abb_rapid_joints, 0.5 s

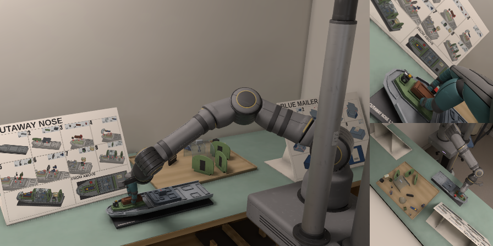R joints -36 67 51 74 82 -73 -69, 380 468 63, 10 -1 -99, 99 -1 10, 8, tips 13 24 104, 13 51 105, 5 38 53. Torso joints 576. Base. Camera -669 817 710, 84 -42 -34, -44 -90 2
MoveAbsJ [-36.4,66.6,50.7,74.4,81.9,-73.1,-68.6], vmax, fine, tool0;
g_MoveTo 8.1;
Set_thumb [12.9,23.9,104.2];
Set_index [13.0,51.5,105.4];
Set_middle [5.4,37.7,52.9];
Set_torso [576.2];
Set_base [0.0,0.0,0.0];

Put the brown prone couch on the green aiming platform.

MoveAbsJ [-36.4,67.1,50.3,74.5,81.4,-72.6,-68.1], vmax, fine, tool0;
g_MoveTo 0.0;
Set_thumb [13.6,35.3,100.9];
Set_index [14.8,40.4,101.9];
Set_middle [5.4,37.8,52.9];
Set_base [0.0,0.1,0.0];
